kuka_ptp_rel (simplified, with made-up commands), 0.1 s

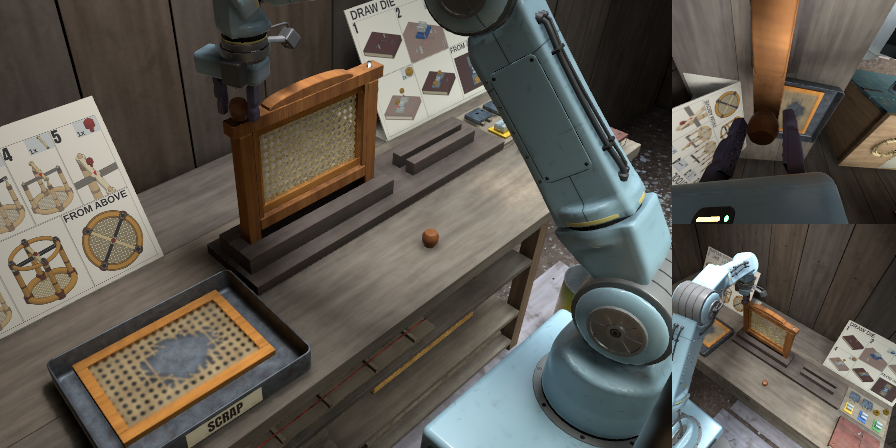R joints -9 33 9 73 -30 88 -121, 617 138 307, -1 1 -100, -93 -38 0, 43. Torso joints 524. Base. Camera -98 618 779, 58 -52 -63, -67 -74 0

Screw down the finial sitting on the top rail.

PTP_REL {A1 1.18, A2 0.59, A3 1.87, A4 -0.78, A5 -1.59, A6 0.78, A7 -8.83}
